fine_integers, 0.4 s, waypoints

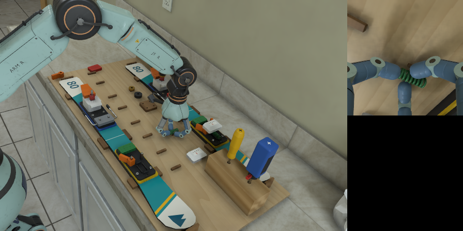R 539 -153 16, 0 1 -100, 100 -1 0, 18, tips 0 -15 131, 14 7 132, -17 9 134. Base. Camera -25 -763 750, 53 58 -62, 80 -59 13
53860,-15289,1599,-22290,-22098,-95,1757,0,-1511,13147,1415,729,13209,-1704,912,13358,0,0,0

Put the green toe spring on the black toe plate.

53859,-15293,2687,-22285,-22100,-86,1318,0,-1530,13117,1173,664,13056,-1160,721,13078,-1,-9,1
